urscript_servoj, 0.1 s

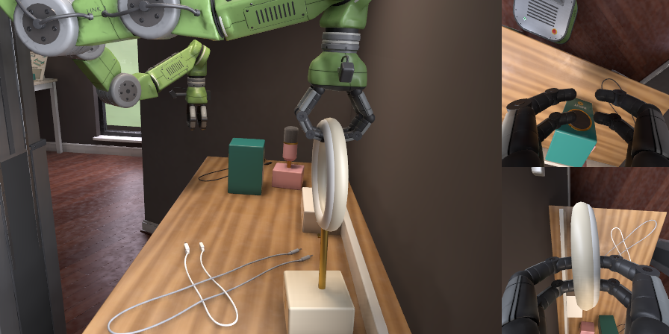R joints 1 40 49 17 130 134 -55, 665 -205 1127, -1 -1 -100, -100 -7 1, 18, tips 18 -18 129, 18 17 130, -18 17 130, -18 -17 129. L joints 54 -21 47 88 116 153 -8, 284 472 980, 0 0 -100, -34 94 0, 24, tips 18 20 131, 18 -20 131, -18 -20 131, -18 20 131. Torso joints 843. Base. Camera 583 -898 1292, -7 95 -30, 100 9 4
servoj([0.0095, 0.7019, 0.8484, 0.2969, 2.2631, 2.3472, -0.9549]) # right
rq_move(218) # right
set_thumb([0.018, -0.018, 0.129]) # right
set_index([0.018, 0.017, 0.130]) # right
set_middle([-0.018, 0.017, 0.130]) # right
set_ring([-0.018, -0.017, 0.129]) # right
servoj([0.9457, -0.3662, 0.8289, 1.5379, 2.0289, 2.6621, -0.1394]) # left
rq_move(207) # left
set_thumb([0.018, 0.020, 0.131]) # left
set_index([0.018, -0.020, 0.131]) # left
set_middle([-0.018, -0.020, 0.131]) # left
set_ring([-0.018, 0.020, 0.131]) # left
set_torso([0.843])
set_base([0.000, 0.000, 0.0000])

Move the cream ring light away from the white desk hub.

servoj([0.0073, 0.6904, 0.8398, 0.3140, 2.2740, 2.3352, -0.9434]) # right
rq_move(248) # right
set_thumb([0.018, -0.003, 0.120]) # right
set_index([0.018, -0.010, 0.111]) # right
set_middle([-0.018, -0.010, 0.111]) # right
set_ring([-0.018, 0.010, 0.111]) # right
servoj([0.9469, -0.3665, 0.8269, 1.5394, 2.0310, 2.6600, -0.1389]) # left
set_base([0.000, 0.000, 0.0001])
